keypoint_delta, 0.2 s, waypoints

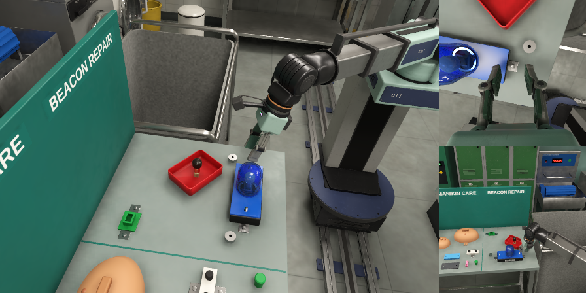R 117 581 623, -30 95 -7, -10 4 99, 38. Camera 651, 4 68 74, 100 -6 0

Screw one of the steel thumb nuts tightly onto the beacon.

R442506515549511510555509511
